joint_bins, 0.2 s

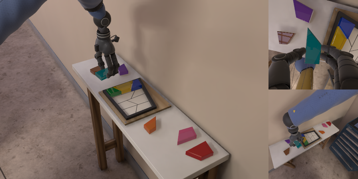R joints -14 133 -6 121 -46 23 -105, 568 -563 85, 3 3 -100, -51 -86 -4, 45, tips 0 -34 176, 15 33 178, -15 33 178. Torso joints 601. Base. Camera -515 -1110 820, 76 29 -58, 33 -94 -3

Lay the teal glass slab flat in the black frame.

151 129 95 128 144 134 120 49 128 128 128 128 128 128 128 128 128 128 128 128 128
